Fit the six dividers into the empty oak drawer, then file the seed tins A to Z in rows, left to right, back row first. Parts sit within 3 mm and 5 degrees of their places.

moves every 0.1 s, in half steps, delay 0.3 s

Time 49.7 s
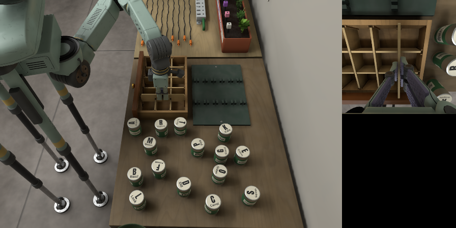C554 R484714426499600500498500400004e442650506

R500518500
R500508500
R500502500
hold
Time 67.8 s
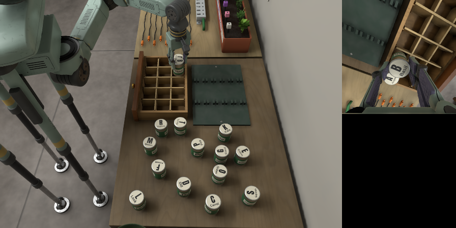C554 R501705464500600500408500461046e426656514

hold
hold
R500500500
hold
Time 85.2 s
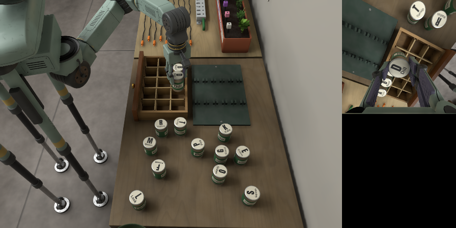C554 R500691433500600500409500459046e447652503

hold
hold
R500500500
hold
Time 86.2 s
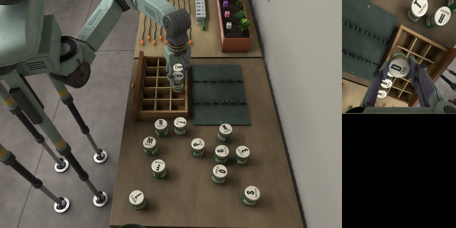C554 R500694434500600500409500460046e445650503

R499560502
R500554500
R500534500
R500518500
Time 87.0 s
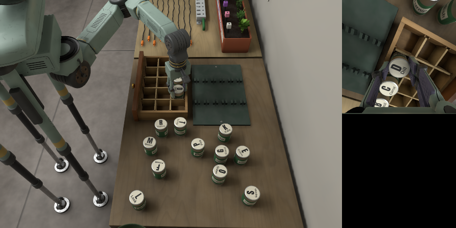C554 R500713434500600499409499459046e445659506

hold
hold
hold
R500496500
R500488500
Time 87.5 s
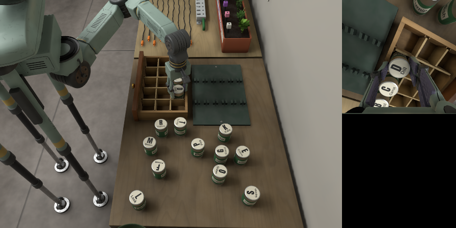C554 R500713434500600499409499459054e446659506

R501474498
R503458495
R515456479502496501500
R535468458502492501500
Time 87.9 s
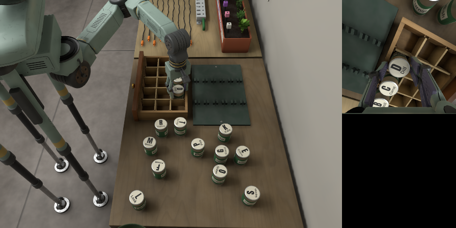C554 R500712434500600499409499459057e445659506

R554486432500490500509
R571496412500486500500
R580500397500484500500
R583500391500484500500
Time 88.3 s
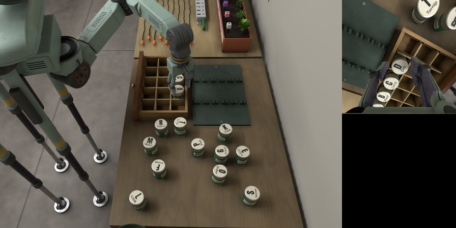C554 R504704430499600499410499457056e450654502

R586500391501484498500
R586500391499482497500
R585502392499482497500
R584502394499484497500
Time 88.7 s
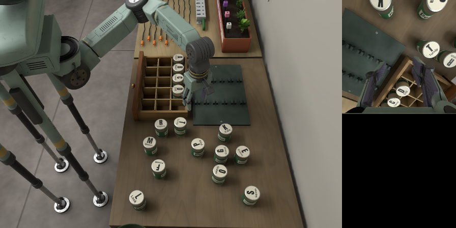C554 R519704410498600500415498448066e468651484

R585502392501484498500
R584502394501484498500
R578502400499484497500
R569502415500486496500
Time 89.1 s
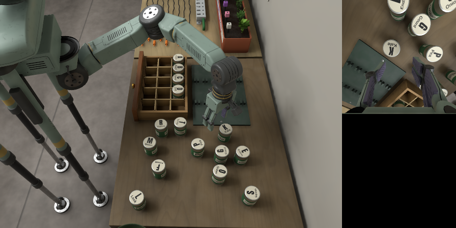C554 R537704388498600500422498438066e482652458

R549506441500490496500
R528514465499494497500
R515516486
R507512497
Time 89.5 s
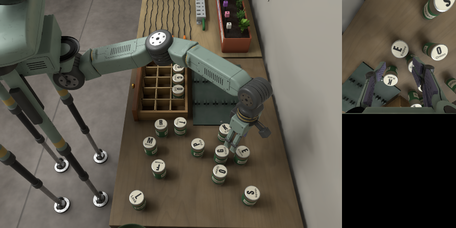C554 R553704367498600500429499430066e487656427

R503506499
R500504500
hold
hold
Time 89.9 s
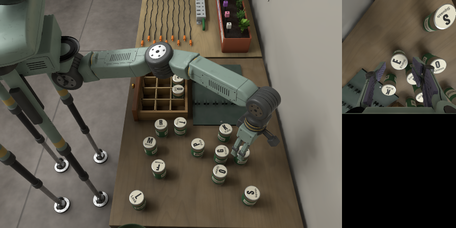C554 R556706363499600500431499428066e487658419

hold
R500502500
R500506500
R500516500501500498500
R500526500
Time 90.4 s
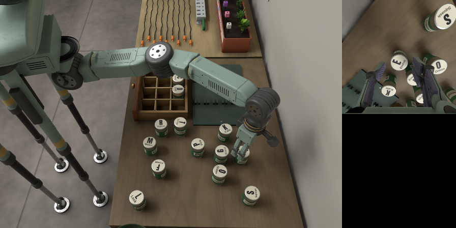C554 R556707363499600500431499428066e487658419

R500532500
R500530500500500500478
R500522500
R500512500
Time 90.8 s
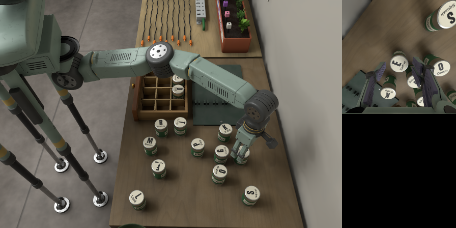C554 R556710363500600500431500428065e488659420

hold
hold
hold
R500488500
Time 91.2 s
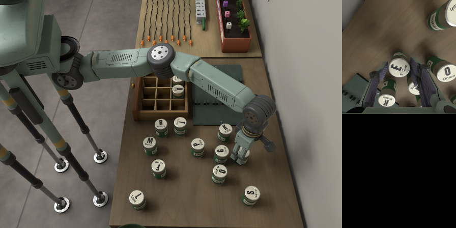C554 R556714363500600500431500428050e488661421

R500470500500500500496
R499434502
R495404504
R481396517500504500500
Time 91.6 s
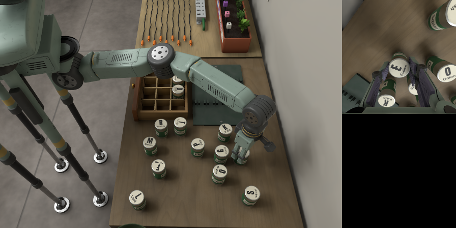C554 R556714363500600500431500428046e488661421

R463412534500508500500
R444448559500512500500
R426478577499516502500
R412496589499520502500
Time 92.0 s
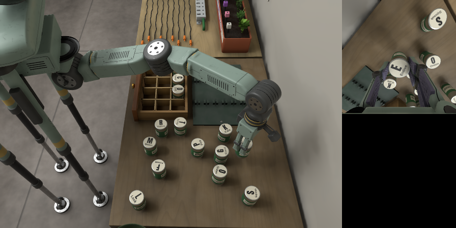C554 R555697364500600500430500428046e486653420

R402500598499522502500
R396500601500522504500
R394502604500522504500
R396502604501522503500
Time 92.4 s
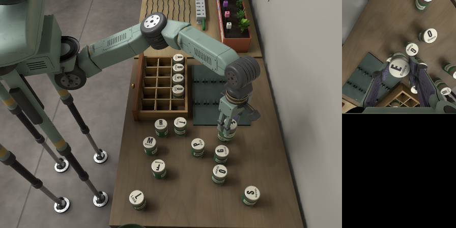C554 R541690379502600500423501437046e483646447

R395502605501524503500
R403500596501522503500e430516602
R415500584501518503500
R435506562501514503500
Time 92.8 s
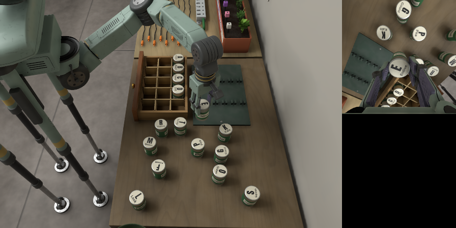C554 R519690400502600499414501450046e470644475

R462510536
R484512516501504503500
R495508504
R499506502
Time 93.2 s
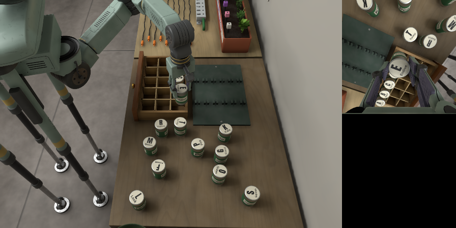C554 R502690417501600499408501462046e457647494

R500502500
hold
hold
R501504498
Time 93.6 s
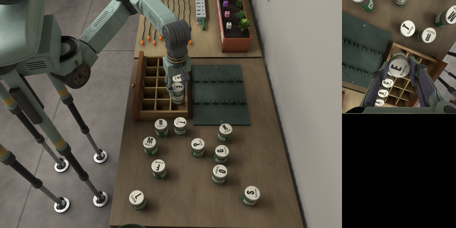C554 R500692419500600500407500463046e455648495

R501512498
R500528500
R500544500
R500558500
R500564500
